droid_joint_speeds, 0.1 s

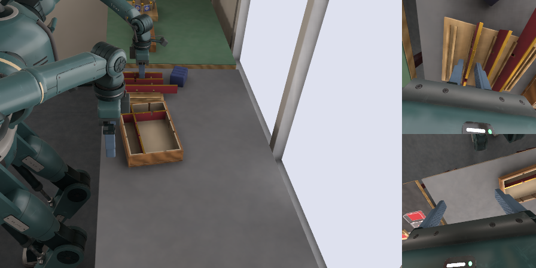R joints -13 120 31 130 -58 82 -130, 312 -275 249, 0 0 -100, 0 100 0, 110. L joints 103 69 -123 110 -92 69 41, 407 344 37, 1 -1 -100, 1 -100 1, 26. Torso joints 356. Base. Camera 351 -1081 918, 17 76 -63, 99 -14 10

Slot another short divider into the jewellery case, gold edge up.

[0.00, 0.00, 0.00, 0.00, 0.00, 0.00, 0.00, 0.00, 0.00, 0.00, 0.00, 0.00, 0.00, 0.00, 0.00, 1.00, 0.000, 0.000, 0.000, 0.00]
